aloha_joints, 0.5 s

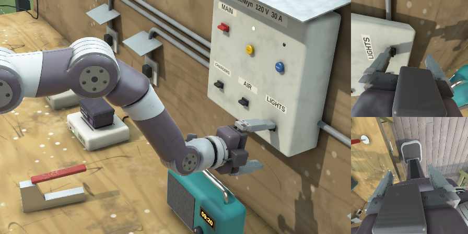R joints -41 6 -4 123 0 54 41, 286 9 1339, 0 0 -100, 0 -100 0, 94. L joints 73 67 8 74 23 -50 -102, 200 862 1192, -1 98 -19, 1 -19 -98, 94. Torso joints 954. Camera 979 133 1880, -72 46 -51, 52 85 3
[1.268, 1.165, 0.139, 1.298, 0.403, -0.874, -1.773, 1.00, -0.721, 0.113, -0.062, 2.144, -0.001, 0.947, 0.722, 1.00, 0.954]

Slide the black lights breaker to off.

[1.283, 1.058, 0.165, 1.402, 0.381, -0.867, -1.755, 1.00, -0.718, 0.108, -0.063, 2.148, 0.000, 0.948, 0.718, 1.00, 0.954]
